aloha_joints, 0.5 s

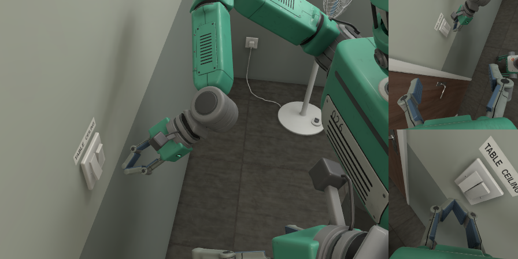R joints 124 14 65 110 57 67 78, 579 -24 1231, 82 7 -57, 32 -88 36, 0. L joints 151 67 70 109 130 69 -35, 435 293 1446, 44 -59 -68, -90 -27 -34, 116. Torso joints 437. Camera 530 508 1867, -11 -70 -71, -99 16 0
[2.633, 1.164, 1.218, 1.902, 2.276, 1.207, -0.603, 1.00, 2.162, 0.247, 1.129, 1.914, 0.997, 1.164, 1.358, 0.00, 0.437]

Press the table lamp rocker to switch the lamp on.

[2.634, 1.163, 1.219, 1.904, 2.276, 1.205, -0.601, 1.00, 2.110, 0.167, 1.115, 1.801, 0.984, 1.184, 1.392, 0.00, 0.437]
